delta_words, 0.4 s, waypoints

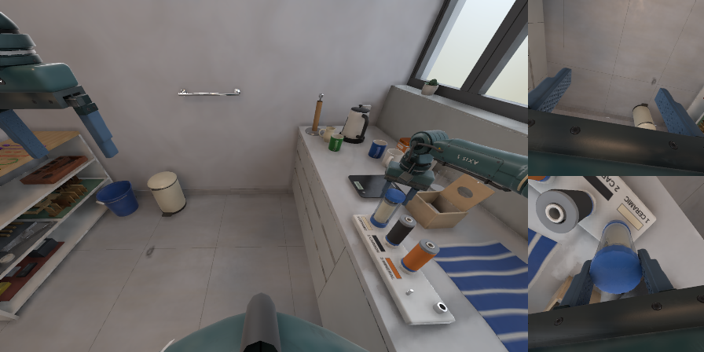R 444 430 428, 1 100 0, -84 1 55, 56. L -321 147 260, 0 100 0, -100 0 -1, 110. Base. Camera 601, 0 62 79, 100 0 0

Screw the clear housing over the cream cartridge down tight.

R up 1 tipaway 1 cw 53 close 10 L right 0 B500500500
